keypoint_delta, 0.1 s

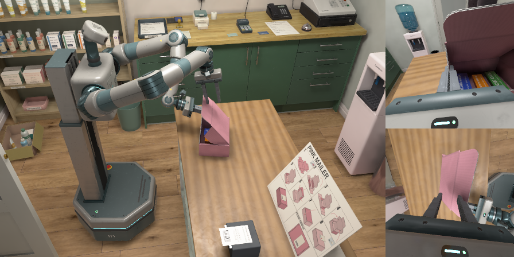R 96 947 1377, 20 98 -3, -97 20 10, 48. L 101 1081 1444, 95 29 -7, -7 -3 -100, 2. Base. Camera 1192, -1 63 77, 100 1 0

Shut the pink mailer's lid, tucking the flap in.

R468535502532483498528503498 L500500500500503504499503495 B500500500
